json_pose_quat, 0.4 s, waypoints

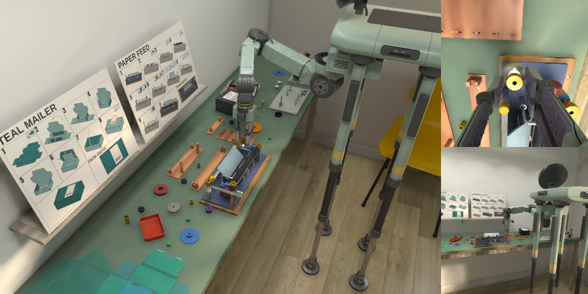R 476 300 872, 0 0 -100, -100 -3 0, 30. Base. Camera -6 1540 1826, 34 -72 -61, -90 -43 0
{"arm": {"position": [0.476, 0.300, 0.872], "rotation": [0.001, -0.719, 0.695, 0.002], "gripper": 0.030}, "base": [0.000, 0.000, 0.000]}

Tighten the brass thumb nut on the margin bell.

{"arm": {"rotation": [0.002, -0.473, 0.881, 0.001], "gripper": 0.015}}
